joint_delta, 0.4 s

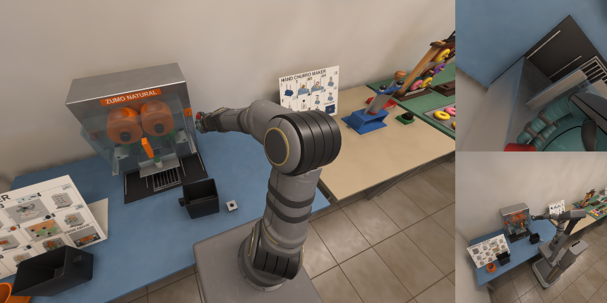R joints 35 14 37 116 -108 -10 -65, 591 32 310, 99 8 -6, -8 34 -94, 14, tips 13 24 105, 18 50 105, 3 52 105. Torso joints 579. Base. Camera 11 132 786, 60 -23 -77, -36 -93 0

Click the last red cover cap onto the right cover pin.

R438542460459340489404486t499507498i500498499m500496498 B500500500
